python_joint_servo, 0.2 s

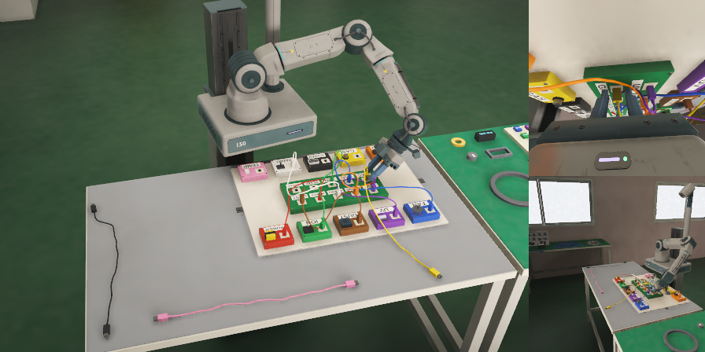R joints -83 73 -49 87 28 71 128, 386 317 51, -8 -61 -79, 99 -14 0, 29. Torso joints 591. Base. Camera 1667 -583 1241, -73 29 -62, 37 93 0
arm.servo_j([-1.454, 1.269, -0.851, 1.527, 0.482, 1.235, 2.232])
arm.gripper.move(0.029)
torso.move(0.591)
base.move(0.000, 0.000, 0.000)

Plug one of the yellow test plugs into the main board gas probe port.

arm.servo_j([-1.453, 1.267, -0.852, 1.523, 0.480, 1.239, 2.233])
